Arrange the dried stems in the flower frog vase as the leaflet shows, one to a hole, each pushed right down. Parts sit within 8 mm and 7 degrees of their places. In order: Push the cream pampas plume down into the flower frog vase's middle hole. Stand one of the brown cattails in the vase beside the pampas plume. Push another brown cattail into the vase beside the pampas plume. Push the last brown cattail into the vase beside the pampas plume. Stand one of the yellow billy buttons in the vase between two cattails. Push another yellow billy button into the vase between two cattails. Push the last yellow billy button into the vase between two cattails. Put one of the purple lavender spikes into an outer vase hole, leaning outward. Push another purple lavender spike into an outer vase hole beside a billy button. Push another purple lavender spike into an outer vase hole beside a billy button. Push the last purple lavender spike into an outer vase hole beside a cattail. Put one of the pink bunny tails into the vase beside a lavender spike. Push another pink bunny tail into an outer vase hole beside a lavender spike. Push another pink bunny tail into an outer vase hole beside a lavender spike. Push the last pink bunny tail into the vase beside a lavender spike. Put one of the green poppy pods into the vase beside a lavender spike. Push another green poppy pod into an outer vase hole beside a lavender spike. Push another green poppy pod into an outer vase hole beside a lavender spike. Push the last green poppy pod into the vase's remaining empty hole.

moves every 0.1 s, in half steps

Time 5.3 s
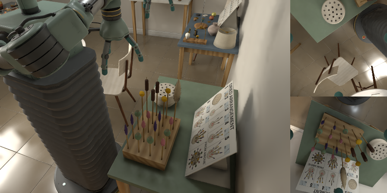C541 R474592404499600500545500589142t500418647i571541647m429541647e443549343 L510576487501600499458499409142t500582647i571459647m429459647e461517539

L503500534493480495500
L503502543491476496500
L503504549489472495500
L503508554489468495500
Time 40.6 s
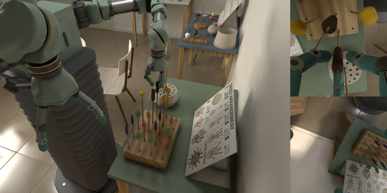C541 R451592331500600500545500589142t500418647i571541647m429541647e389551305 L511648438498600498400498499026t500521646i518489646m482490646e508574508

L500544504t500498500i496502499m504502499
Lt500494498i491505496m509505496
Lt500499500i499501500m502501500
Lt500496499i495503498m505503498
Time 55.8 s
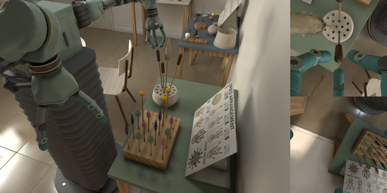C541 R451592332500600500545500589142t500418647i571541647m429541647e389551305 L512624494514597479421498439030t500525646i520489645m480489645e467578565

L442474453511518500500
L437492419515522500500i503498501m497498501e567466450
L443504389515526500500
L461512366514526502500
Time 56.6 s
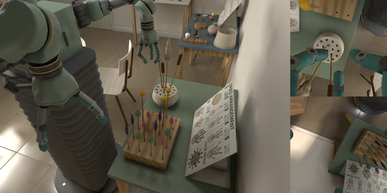C541 R451592331499600500545500589142t500418647i571541647m429541647e389551305 L505627457506599490407502462038t500527646i523486646m477487647e495568537

L549548369505526509500
L564558381504526510500
L574568399502526512500
L575570421501522509500
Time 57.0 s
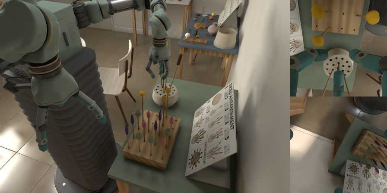C541 R451592331500600500545500589142t500418647i571541647m429541647e389551305 L515637438498600493403497476038t500527646i523486646m477487647e506570515

L567564446501516507500
L550546469500512504500
L528526486
hold
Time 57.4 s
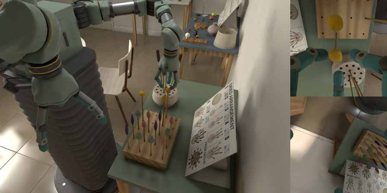C541 R451592331499600500545500589142t500418647i571541647m429541647e388551304 L523644433495600494402494482038t500527646i523486646m477487647e509575505

hold
hold
hold
L499498502
hold
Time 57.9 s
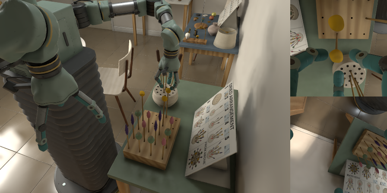C541 R451592331500600500545500589142t500418647i571541647m429541647e388551304 L523645433495600493402494482038t500527646i523486646m477487647e509575505

L498498504
hold
L498496506
L498496504
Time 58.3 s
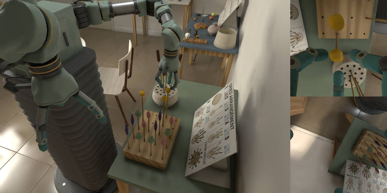C541 R451592331499600500545500589142t500418647i571541647m429541647e388551304 L523645433495600493402494482038t500527646i523486646m477487647e509575505

hold
hold
L503512503
L507526505499500497500
L506542507
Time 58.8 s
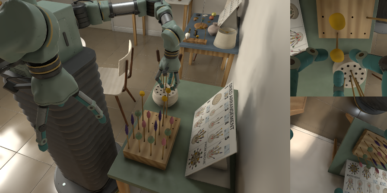C541 R451592331500600500545500589142t500418647i571541647m429541647e388551304 L524646433495600493402494482038t500527646i523486646m477487647e509576505

L502544505
L498534504
hold
hold
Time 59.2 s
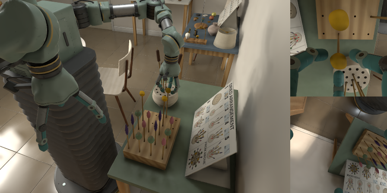C541 R451592331499600500545500589142t500418647i571541647m429541647e388551304 L524652434496600493402495482038t500527646i523486646m477487647e509580505

Lt500496500i497502500m504502500
Lt500495500i496502500
Li496502500m505503500
Lt500495500i496502500m505503500
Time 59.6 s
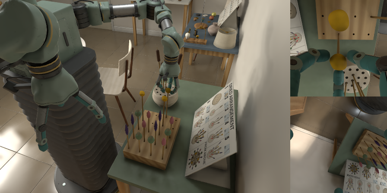C541 R451592331500600500545500589142t500418647i571541647m429541647e388551304 L524653434496600493402495482030t500523646i520488646m480489647e509580505

Lt500495500i496502500m505503500
Li496502500m505503500
Lt500498499i497502499m503502498
Lt500494497i492505496m509505495
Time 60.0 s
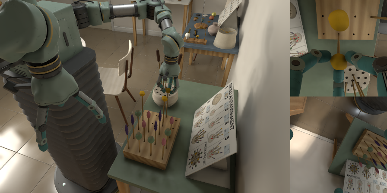C541 R451592331500600500545500589142t500418647i571541647m429541647e388551304 L524653434496600493402495482025t500520647i518489647m483490648e509580505

L499498502t500490495i486508493m514508492
Lt500488495i485509492m515509492
Lt500489495
Lm515508492
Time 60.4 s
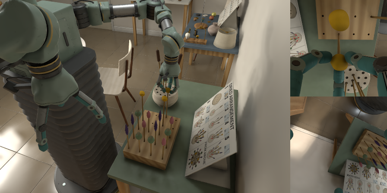C541 R451592331500600500545500589142t500418647i571541647m429541647e388551304 L524653434496600493402495482022t500519646i517490646m484491646e509580505

Li487509493
Lt500491496i489507494m512506494
Lt500493497i492506495m510505495
hold
hold
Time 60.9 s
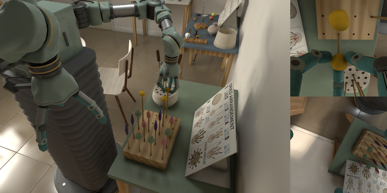C541 R451592331500600500545500589142t500418647i571541647m429541647e388551304 L524653434496600493402495482023t500519646i518490646m484491646e509580505

L496466500
L493434497
L493408497
L492404499502498501500
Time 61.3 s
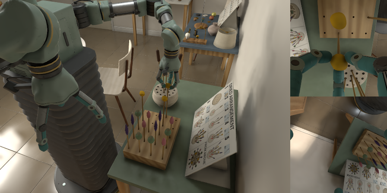C541 R451592331499600500545500589142t500418647i571541647m429541647e388551304 L524643433496600493402495482023t500519646i518490646m484491646e509575506

L498416506502496501500
L507428518503492503500
L522436546504488506500
L536436574505482509500
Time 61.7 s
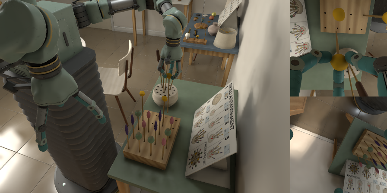C541 R451592331500600500545500589142t500418647i571541647m429541647e388551304 L525632437495600494403493478022t500519646i517490646m484491646e508568507

L546440596509474510500
L548446607514466513500
L548468612519464510500
L542490609520468509500
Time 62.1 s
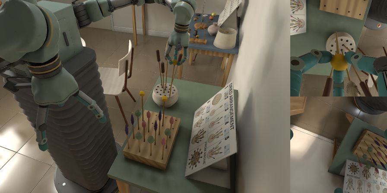C541 R451592332500600500545500589142t500418647i571541647m429541647e388551304 L533624454489599500409490460022t500519646i517490646m484491646e505563515

L534512595517476507500
L522522575511484505500
L512518549
L504510526
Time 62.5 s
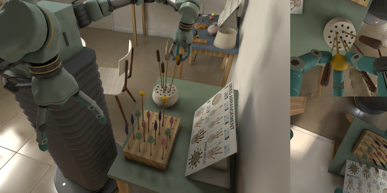C541 R451592332499600500545500589142t500418647i571541647m429541647e388551304 L537627465486599505413490452022t500519646i517490646m484491646e503563519

hold
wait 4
L496498500
hold
hold
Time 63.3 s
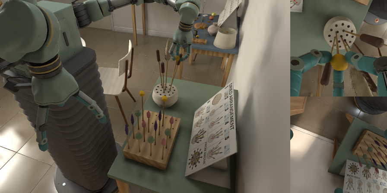C541 R451592332499600500545500589142t500418647i571541647m429541647e389551304 L537628466486599505413490452022t500519646i517490646m484491646e503564520

hold
L490502502
L486508507
L487516505
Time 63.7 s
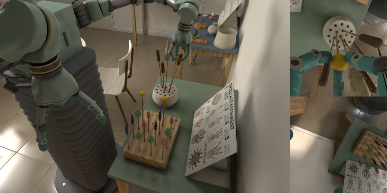C541 R451592331499600500545500589142t500418647i571541647m429541647e389551304 L536629467486599505413490452022t500519646i517490646m484491646e503564521

L490522502
L494532499
L496542498
L496550500
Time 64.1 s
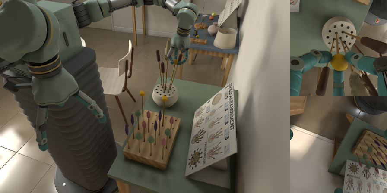C541 R451592332500600500545500589142t500418647i571541647m429541647e389551304 L536634466486599505413490452022t500519646i518490646m484491646e503567521

L494550504
L493536506
hold
hold
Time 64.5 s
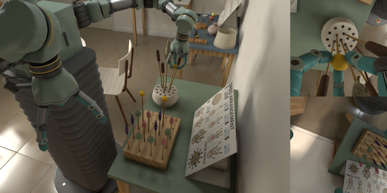C541 R451592332499600500545500589142t500418647i571541647m429541647e389551304 L535640467486599505413490452022t500519646i518490646m484491646e504570522

L497500501
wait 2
Lt500496498i496503498m504503498
Lt500501500i499500500m501500500
Lt500501500i501499500m499499500
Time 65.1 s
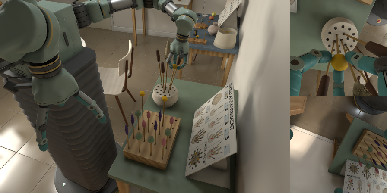C541 R451592332499600500545500589142t500418647i571541647m429541647e389551304 L535641467486599505413490452024t500520646i518490646m484491646e504571522

Lt500502500i502499500m498498500
Lt500502500i502499500
hold
Lm497499500
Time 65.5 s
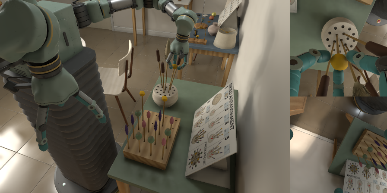C541 R451592332499600500545500589142t500418647i571541647m429541647e389551304 L535641467486599505413490452028t500523646i520488646m482489646e504571522

Lt500501500
L498484499t500504500i503498500m495498500
L502458494t500504500m496498500
L499442482499508497500
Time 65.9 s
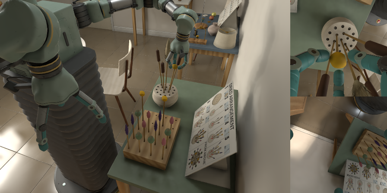C541 R451592332499600500545500589142t500418647i571541647m429541647e389551304 L535639467486599505413490452035t500526646i522487646m478487646e504570522

L493444465497520497500
L478458445496534494500t500501500i501500500
L463474430496542494500
L446490423494546493500
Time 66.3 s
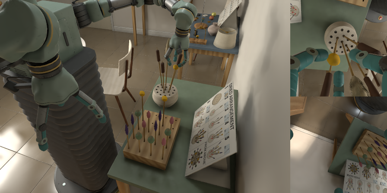C541 R451592332499600500545500589142t500418647i571541647m429541647e389551304 L533631460489599505407492465038t500527646i523487646m476487646e504565518

L432502421494548493500
L421512425493550495500
L412518430491550496500
L409524437490550498500
